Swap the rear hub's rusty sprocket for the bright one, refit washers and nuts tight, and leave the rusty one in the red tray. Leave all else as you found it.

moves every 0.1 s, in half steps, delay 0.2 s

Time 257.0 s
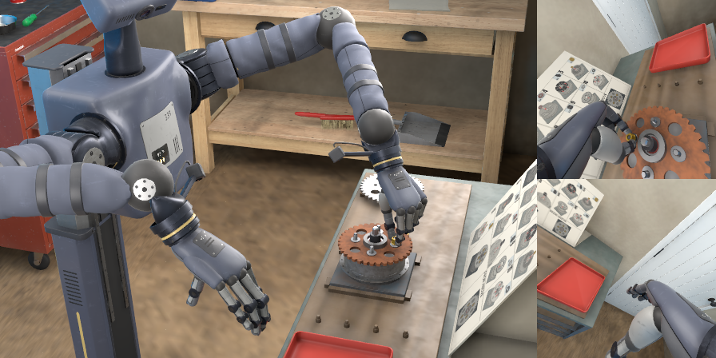C528 R478679484500600500591500458096t515488623i521606624m504606625r487607622l472604602e375632493 L555714581501600500458500591002t516465624i516442626m507455563r490458556l478458551e532637677

L499498503t500493498i501510497r500499500
L499496503t500499500i500501500r501501500
L499494503500510500500t500501500i500499500
L498494501500532500500t500503500i500498500r500501500
L500496500500552500500t500504499i500497499
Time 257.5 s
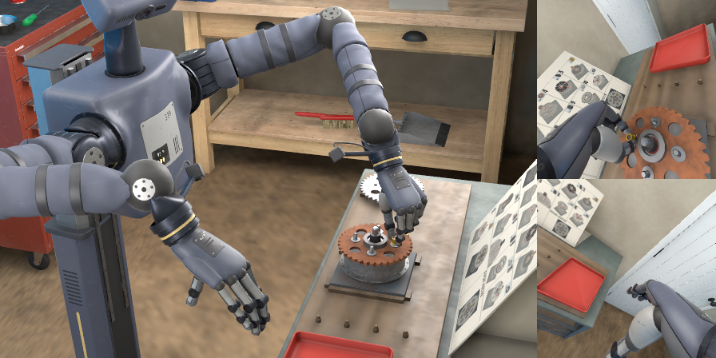C528 R478680484500600500591500458096t515488623i521606624m504606625r487607622l472604602e375632493 L555713581501600501459500591003t516466625i515441627m507455563r490457556l478458551e532637678

L501500502501564502500t500505500i499494499m500500502r500501502l500501501e512568508
L501502502501568502500t500502500i499495499m500499504r500501504
L500502500500574500500i500498500m500500505l501502505
L499500498500586500500m499502508r500501506l501501504
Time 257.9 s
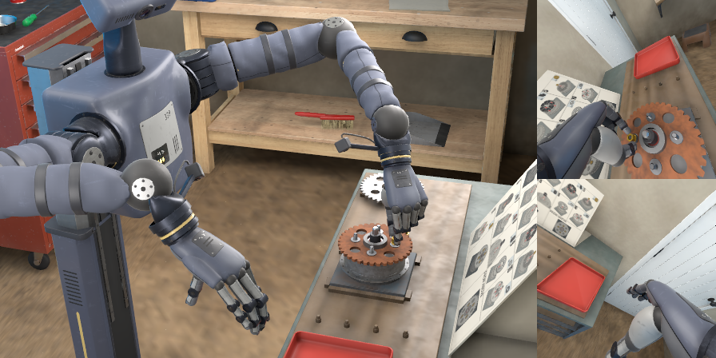C528 R478679484500600500591500458096t515488623i521606624m504606625r487607622l472604602e375632493 L555713582500600501503499600011t515471624i515435626m507455565r491459558l478459552e534649679

L499500498500596500500i500501500m499502506e506540428
L499502498500600500500r500500504l500501504
L502500499500602500500m500500502r499500502l500501504
L500502500502602499500m500500502r499500502l500501502e486504375
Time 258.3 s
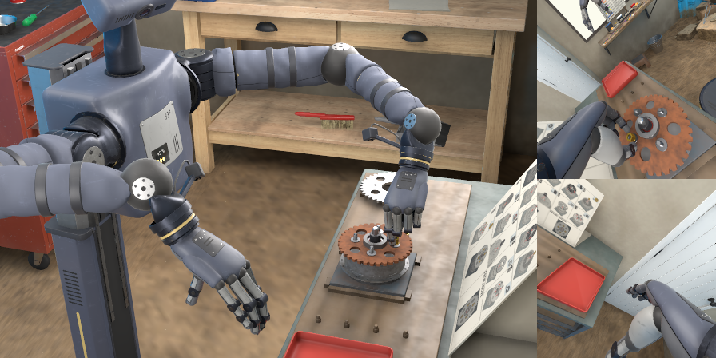C528 R478679484500600500591500458096t515488623i521606624m504606625r487607622l472604602e375632492 L555713581501600500566500575009t515470624i515435626m506457572r491460564l479460556e535658665

L500500500502596499500l500500501
L500498500504584498500r500500501
L498500501504566498500
L499500503503546497500i500499500
